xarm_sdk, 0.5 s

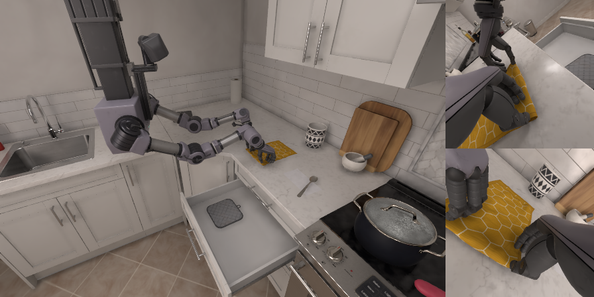R 723 -104 315, 0 0 -100, 96 28 0, 24, tips 15 28 124, 22 66 125, 5 67 125, -13 67 122, -32 68 110. L 676 45 315, 0 0 -100, -31 95 0, 25, tips 15 -27 124, 22 -66 125, 5 -66 126, -13 -67 122, -32 -67 109. Base. Camera 316 -1072 1052, 14 83 -53, 98 -18 -3
right.set_servo_cartesian([722.7, -104.5, 315.0, 179.9, 0.2, 106.4])
right.set_gripper_position(212)
right.move_thumb(14.9, 27.5, 124.2)
right.move_index(22.2, 66.0, 125.4)
right.move_middle(5.0, 66.8, 124.9)
right.move_ring(-12.5, 66.6, 121.8)
right.move_little(-32.4, 67.6, 109.7)
left.set_servo_cartesian([676.1, 45.2, 315.0, -179.9, 0.0, -162.0])
left.set_gripper_position(217)
left.move_thumb(14.9, -26.9, 124.1)
left.move_index(22.2, -66.4, 125.2)
left.move_middle(5.0, -66.4, 125.8)
left.move_ring(-12.5, -66.9, 121.7)
left.move_little(-32.3, -67.2, 109.3)
base.move(0.0, 0.0, 0.0)

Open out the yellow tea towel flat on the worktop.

right.set_servo_cartesian([723.7, -104.3, 310.3, 179.9, -0.3, 106.9])
right.set_gripper_position(152)
right.move_thumb(14.9, 31.5, 124.2)
right.move_index(22.2, 61.1, 125.5)
right.move_middle(5.0, 62.8, 124.9)
right.move_ring(-12.5, 61.6, 121.8)
right.move_little(-31.4, 61.6, 109.7)
left.set_servo_cartesian([676.3, 44.1, 310.0, -180.4, 0.1, -162.0])
left.set_gripper_position(153)
left.move_thumb(14.9, -30.9, 124.1)
left.move_index(22.2, -62.4, 125.2)
left.move_middle(5.0, -60.4, 124.8)
left.move_ring(-12.6, -61.9, 121.7)
left.move_little(-31.3, -62.2, 109.3)
base.move(0.0, -0.1, 0.0)
